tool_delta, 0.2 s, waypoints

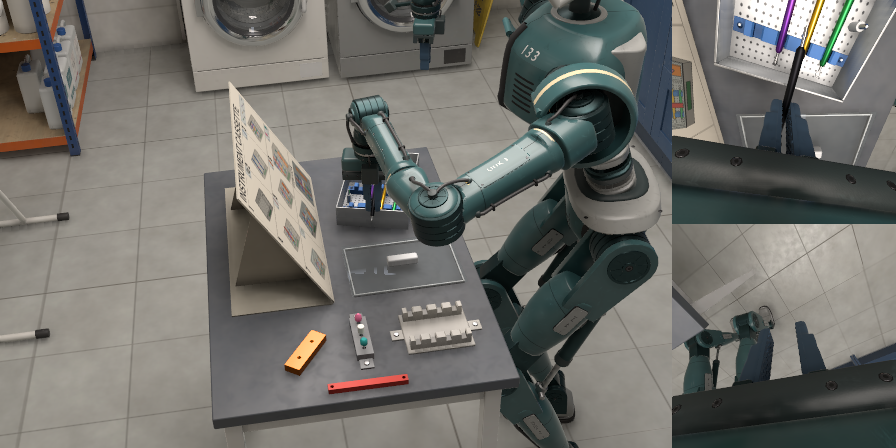R 161 1017 1970, 1 100 0, 18 -1 98, 26. L 19 1074 1477, 1 100 -1, 99 -1 -10, 7. Base. Camera 1968, -3 60 80, 100 5 0

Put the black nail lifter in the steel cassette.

R500500500500500500500 L547476502500501505493 B500500500
